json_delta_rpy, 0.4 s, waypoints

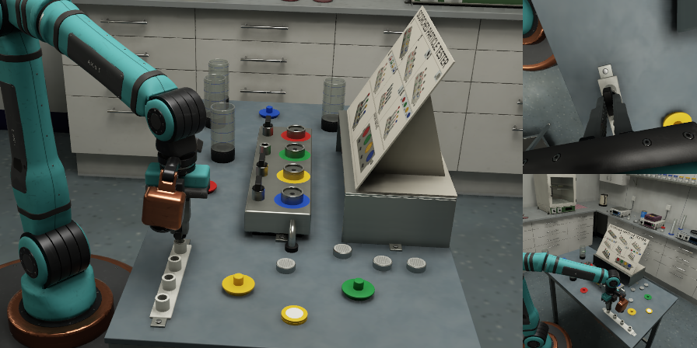R 531 -69 59, 0 0 -100, 85 53 0, 11. Base. Camera 1331 -956 753, -51 74 -44, 81 58 2

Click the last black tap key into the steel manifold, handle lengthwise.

{"arm": {"position": {"x": -7.4, "y": 50.1, "z": 47.2}, "rotation": {"roll": 0.2, "pitch": 0.1, "yaw": 0.0}, "grip": 0.00}, "base": {"forward": -0.1, "left": -0.1, "turn_left": 0.0}}
